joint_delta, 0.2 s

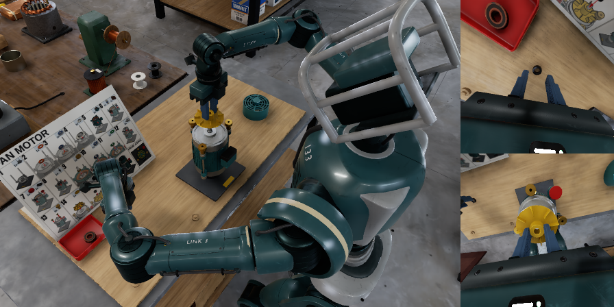R joints 109 17 -93 87 -73 93 -110, 459 -28 304, 1 0 -100, -1 -100 0, 27. L joints 79 40 -95 71 -95 76 -128, 555 281 61, 1 0 -100, 36 -93 0, 35. Torso joints 416. Base. Camera -4 547 979, 36 -54 -76, -81 -58 3

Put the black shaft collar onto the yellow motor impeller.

R491502495509492490504473 L483490498480495483492500 B500500500
